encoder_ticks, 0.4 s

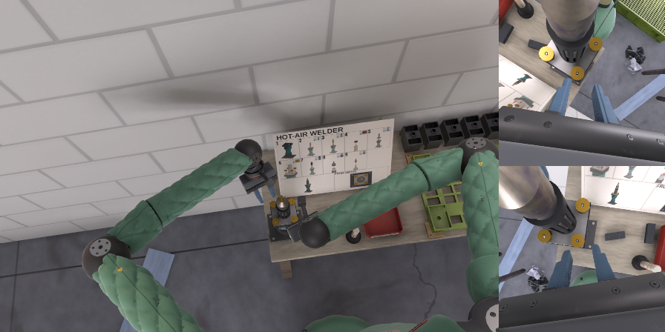R joints 61 33 -94 130 33 -90 89, 541 4 238, 41 6 -91, 14 -99 0, 32. L joints 79 34 -102 99 102 -80 -109, 664 75 239, -42 -7 -91, -14 99 -1, 34. Torso joints 890. Camera 209 124 1621, 39 -2 -92, -32 -94 -11
2741,2426,973,3530,2424,1019,3066,32,2948,2437,884,3179,3208,1134,802,34,890

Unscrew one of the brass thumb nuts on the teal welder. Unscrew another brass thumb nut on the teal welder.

2729,2418,966,3491,2404,1050,3055,32,2925,2428,878,3185,3184,1156,811,34,890
